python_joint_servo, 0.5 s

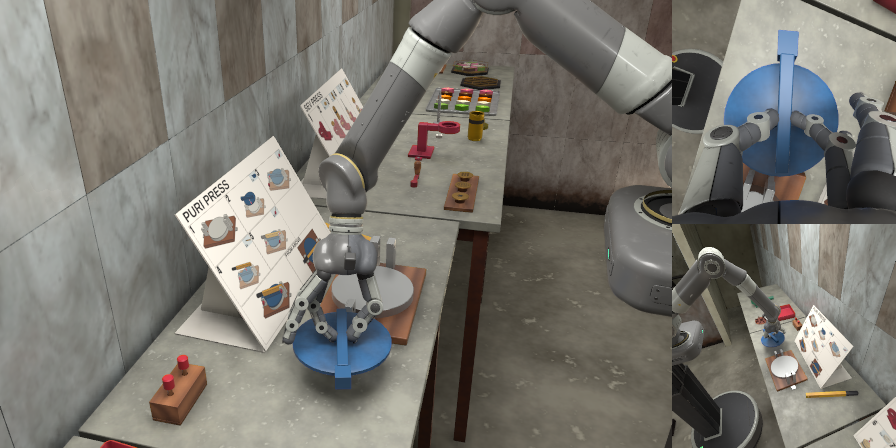R joints 3 48 8 103 18 43 -53, 575 139 107, -8 39 -92, 94 33 5, 12, tips 0 -18 175, 30 94 176, 0 17 177, -30 94 176. Torso joints 920. Base. Camera 284 984 784, 30 -84 -46, -94 -33 -1
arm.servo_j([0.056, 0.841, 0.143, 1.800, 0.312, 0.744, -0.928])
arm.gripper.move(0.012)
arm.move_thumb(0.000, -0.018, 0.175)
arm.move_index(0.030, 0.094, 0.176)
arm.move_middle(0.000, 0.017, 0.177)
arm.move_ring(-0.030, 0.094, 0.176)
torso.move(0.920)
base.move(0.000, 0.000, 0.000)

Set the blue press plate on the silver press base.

arm.servo_j([0.256, 0.806, 0.086, 1.766, 0.243, 0.894, -1.061])
arm.gripper.move(0.000)
arm.move_thumb(0.000, 0.007, 0.163)
arm.move_index(0.030, 0.095, 0.176)
arm.move_middle(0.000, -0.021, 0.155)
arm.move_ring(-0.030, 0.095, 0.176)
